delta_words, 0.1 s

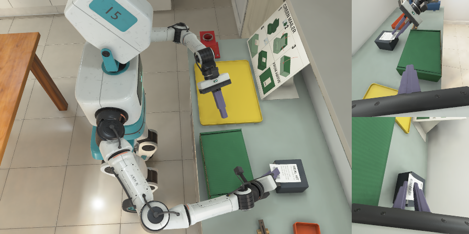R 349 1085 402, 62 56 55, 66 -75 2, 18. L 166 1014 635, 30 67 -68, -91 0 -40, 0. Base. Camera 1179, -3 85 53, 100 4 0

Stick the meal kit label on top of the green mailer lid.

R right 2 down 1 away 1 tipaway 0 close 18 L right 1 down 1 tipaway 0 open 1 B500500500
